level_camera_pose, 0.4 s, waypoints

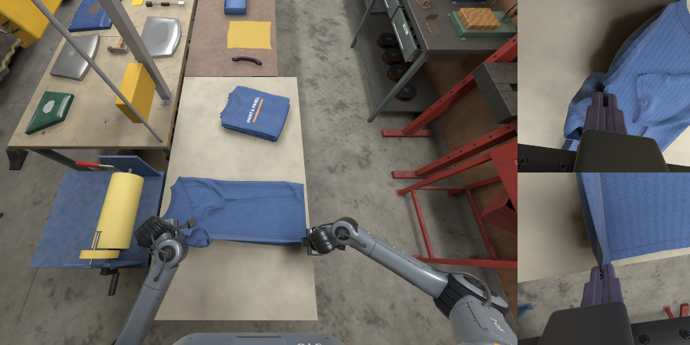R 209 896 31, 0 100 0, 0 0 100, 3. L -296 792 49, 0 100 0, -20 0 98, 4. Base. Head 0 69. Camera 980, 0 93 36, 100 0 0
R552724258500600500500500600003 L426698262500600500480500598004 B500500500 E500500

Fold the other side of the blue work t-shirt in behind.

R553725253500600500500500600002 L425701250500600500493500600002
